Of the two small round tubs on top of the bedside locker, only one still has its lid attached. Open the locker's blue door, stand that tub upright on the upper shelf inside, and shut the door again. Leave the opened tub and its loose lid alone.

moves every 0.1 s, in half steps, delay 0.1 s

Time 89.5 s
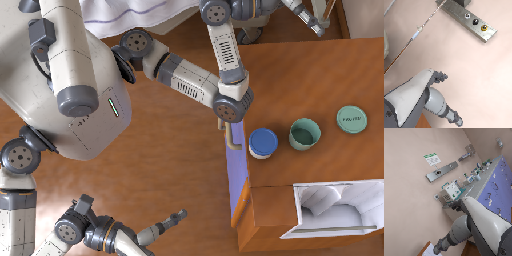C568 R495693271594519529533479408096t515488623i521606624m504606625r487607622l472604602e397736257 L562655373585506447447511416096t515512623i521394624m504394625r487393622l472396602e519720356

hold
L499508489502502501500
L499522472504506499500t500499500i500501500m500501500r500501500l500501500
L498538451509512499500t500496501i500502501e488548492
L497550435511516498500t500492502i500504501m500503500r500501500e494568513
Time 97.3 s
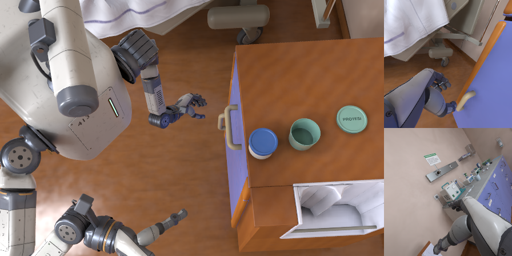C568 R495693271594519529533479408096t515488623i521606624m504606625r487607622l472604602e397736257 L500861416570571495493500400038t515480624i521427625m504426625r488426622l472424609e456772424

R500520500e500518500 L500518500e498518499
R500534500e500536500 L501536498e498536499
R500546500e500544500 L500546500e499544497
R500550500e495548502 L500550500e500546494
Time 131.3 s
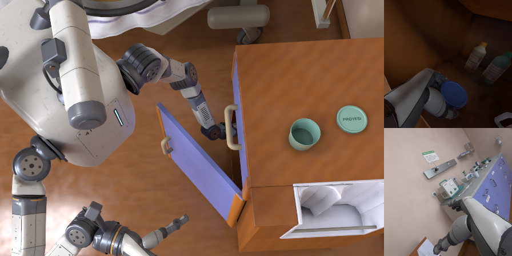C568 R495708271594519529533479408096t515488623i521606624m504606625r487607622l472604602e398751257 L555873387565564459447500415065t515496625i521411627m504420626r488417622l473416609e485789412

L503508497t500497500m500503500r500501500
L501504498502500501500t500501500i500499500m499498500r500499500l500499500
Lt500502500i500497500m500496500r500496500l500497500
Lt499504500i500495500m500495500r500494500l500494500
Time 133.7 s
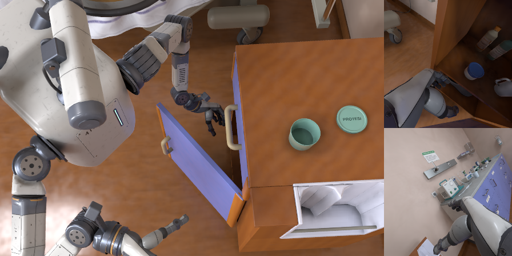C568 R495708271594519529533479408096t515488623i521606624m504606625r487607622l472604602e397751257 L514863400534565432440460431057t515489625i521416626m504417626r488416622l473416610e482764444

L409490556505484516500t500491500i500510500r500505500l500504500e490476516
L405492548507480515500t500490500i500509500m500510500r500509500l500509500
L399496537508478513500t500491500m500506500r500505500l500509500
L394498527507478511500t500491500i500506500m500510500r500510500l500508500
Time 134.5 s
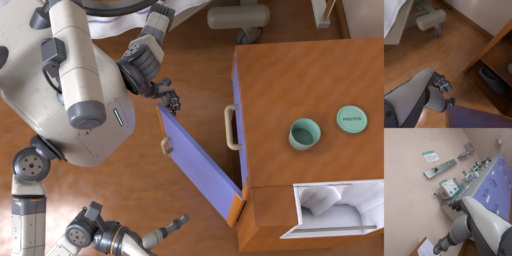C568 R495709271594519529533479408096t515488623i521606624m504606625r487607622l472604602e397751257 L470860416537577448471456415017t515469625i521437626m504437626r488436622l472435610e466760449

L406500449497482503500t500494500i500506500m500506500r500506500l500506500e427534477
L423498429495484502500t500494499i500506499m500506499r500506500l500506500
L448500412494486500500t500494499i500507499m500506499r500506500l500506500
L471502399492488499500t500497499i500502499m500501499r500505500
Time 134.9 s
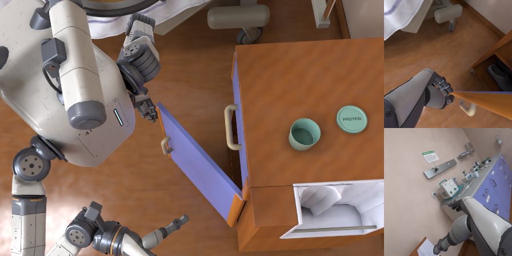C568 R495709271594519529533479408096t515488623i521606624m504606625r487607622l472604602e397751257 L450860406542577452484454413002t515462625i521445626m504445626r488444622l472443610e450767445

L505502398492488499500t500493498i500503499m500501500
L531500403492488497500t501487495i500506498m500503499
L558502412498486495500t502484494i499509497m500504498e496546450
L574504426504484493500t501494498i500505498m500501499e504548444
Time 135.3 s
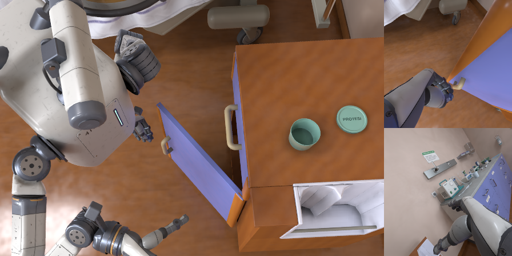C568 R495708271594519529533479408096t515488623i521606624m504606625r487607622l472604602e397751257 L450860384548573452492449414000t515457623i521447625m504448625r488449622l472447610e441776435

L580500439510480491500t501500500i500502499m500499500e502546439
L578496451515476486500e498544432
L569498466518474485500e499538430
L559504482520474486500t500499499
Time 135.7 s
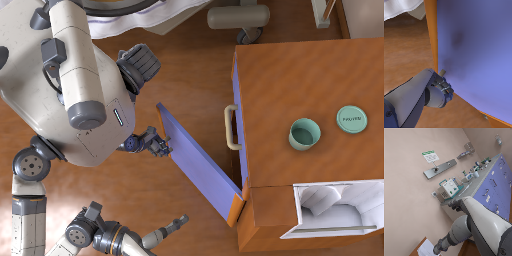C568 R495709271594519529533479408096t515488623i521606624m504606625r487607622l472604602e397751257 L467860370559572465501456410000t515457623i521447625m504448624r488449622l472447610e441786421

L552510501521472488500
L556516515524472487500t500498500
L562526528525480488500
L574534536529488489500
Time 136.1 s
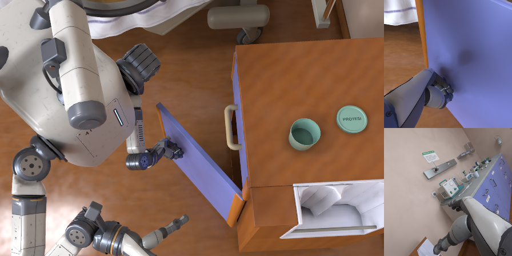C568 R495708271594519529533479408096t515488623i521606624m504606625r487607622l472604602e397751257 L480862370571570490516469406000t515458623i521448625m504448624r488449622l472447610e442792407

L584534539532500492500t501497499e554518466
L587528536531510496500e560514474
L590520533527514496500e558508486
L590516527518516496500
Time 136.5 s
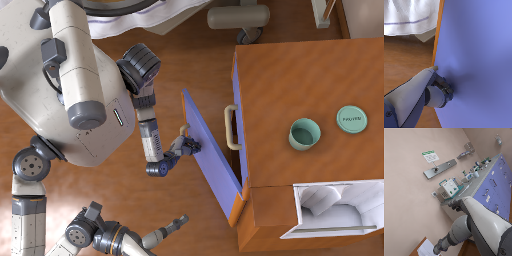C568 R495708271594519529533479408096t515488623i521606624m504606625r487607622l472604602e397751257 L497869379576565506516491402000t514457624i521447625m504448624r488449622l472447610e453796399

L580510521511514498500
L567506514505512498500
L554504510503510497500
L544502507503508497500
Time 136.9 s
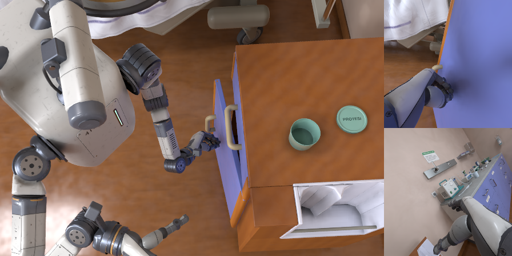C568 R495708271594519529533479408096t515488623i521606624m504606625r487607622l472604602e397751257 L515871384578562505506500400000t514457624i521447625m504448624r488449622l472447610e462797398

L534502505501506498500
L526500505501506498500
L512500502
hold
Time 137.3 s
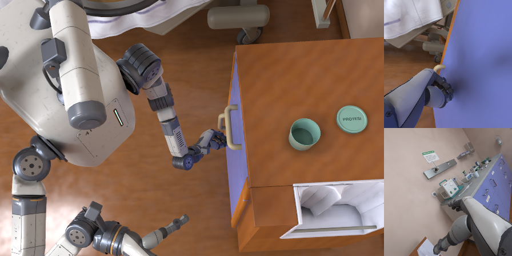C568 R495708271594519529533479408096t515488623i521606624m504606625r487607622l472604602e397751257 L523871385580560501500502400000t514457624i521447625m504448624r488449622l472447610e466797399

hold
L484502499499498502500
L465506497t501501500i499500500m500498501r500498500l500498500
L442508495499498504500t501508501i500493501m500492501r500490500l500491500
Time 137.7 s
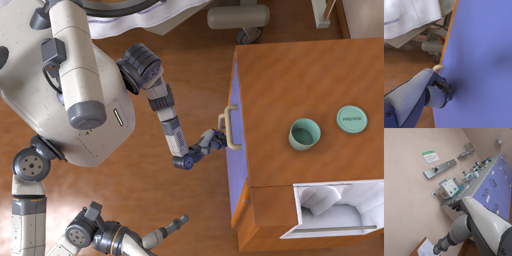C568 R495708271594519529533479408096t515488623i521606624m504606625r487607622l472604602e397751257 L522872385579561501500502400000t514457624i521447625m504448624r488449622l472447610e466797399

L427508496499496504500m500493501r500493499e470500502
L418508497499496504500t500518500i500487500m500484500r500484500l500484500
L421506496499496504500t500506500i500496500m500496500r500495500l501495500
L434504496t500514500i500487500m500488500r500488500l501490500
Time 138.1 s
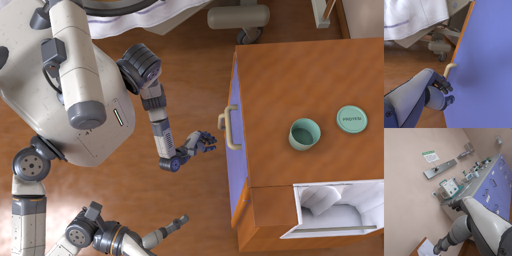C568 R495708271594519529533479408096t515488623i521606624m504606625r487607622l472604602e397751257 L505874384578563503503501400020t515470624i521437626m504435625r487436622l472433610e457797399

L448502497499498502500t500504500i500495500m500497500r500496500l500496499
L461500497499498502500t500515500i500485500m500487500r500490500l500486500
L473500499t500515500i500485500m500486500r500485500l500483500
L485500499m500487500r500485500
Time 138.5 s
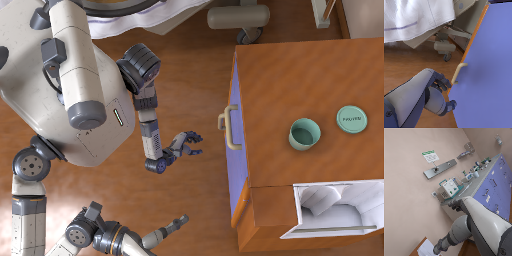C568 R495708271594519529533479408096t515488623i521606624m504606625r487607622l472604602e397751257 L495874383577564503504500400036t515479624i521428626m504428626r487429622l472426610e453796398

hold
hold
hold
hold
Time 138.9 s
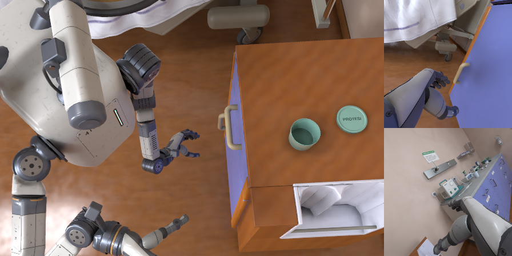C568 R495709271594519529533479408096t515488623i521606624m504606625r487607622l472604602e397751257 L493874383577564504505500400061t515491624i521415626m504415626r487414622l472412609e452796398

hold
hold
hold
hold
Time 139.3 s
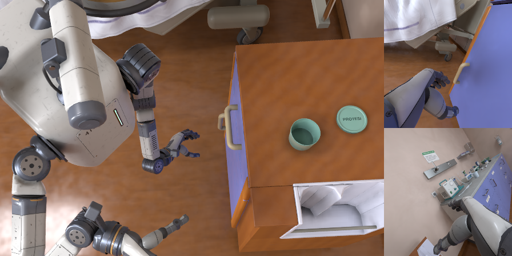C568 R495708271594519529533479408096t515488623i521606624m504606625r487607622l472604602e397751257 L494874383577564504505500400061t515492624i521415626m504415626r487414622l472412610e452796398

hold
hold
hold
hold
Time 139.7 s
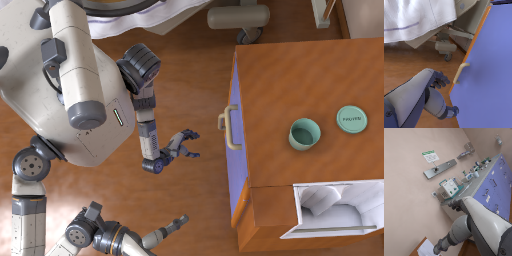C568 R495708271594519529533479408096t515488623i521606624m504606625r487607622l472604602e397751257 L494874383577564504505500400061t515492624i521415626m504415626r487414622l472412610e452796398

done
